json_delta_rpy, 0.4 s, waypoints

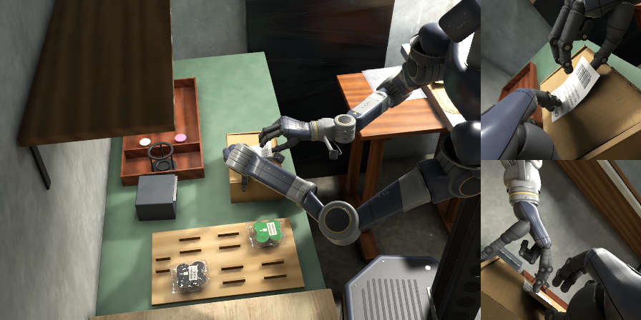R 534 -126 125, 79 3 -61, 60 14 79, 29, tips 16 22 124, 24 66 125, 6 66 126, -10 40 62, -22 39 56. L 606 -47 92, 8 -15 -98, -14 98 -16, 96, tips 15 12 123, 24 -106 124, 6 -107 125, -10 -40 66, -21 -39 60. Base. Camera 485 1127 1250, 8 -72 -69, -100 -6 -4

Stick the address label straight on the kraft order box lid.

{"right": {"position": {"x": -9.6, "y": -2.5, "z": -0.9}, "rotation": {"roll": 0.0, "pitch": 0.1, "yaw": 0.0}, "grip": 0.26, "thumb": {"thumb_x": -1.0, "thumb_y": 5.0, "thumb_z": 1.0}, "index": {"index_x": 0.0, "index_y": 0.2, "index_z": 0.0}, "middle": {"middle_x": 0.7, "middle_y": -0.3, "middle_z": -0.1}, "ring": {"ring_x": -0.3, "ring_y": 0.4, "ring_z": 3.7}, "little": {"little_x": 0.9, "little_y": -0.7, "little_z": 2.5}}, "left": {"position": {"x": 0.2, "y": 1.5, "z": -6.2}, "rotation": {"roll": 1.6, "pitch": 0.6, "yaw": 0.1}, "thumb": {"thumb_x": 0.0, "thumb_y": 0.0, "thumb_z": 0.1}, "middle": {"middle_x": -0.7, "middle_y": 5.3, "middle_z": 1.4}, "ring": {"ring_x": -0.1, "ring_y": 0.1, "ring_z": 0.6}, "little": {"little_x": 0.3, "little_y": 0.0, "little_z": 0.0}}}
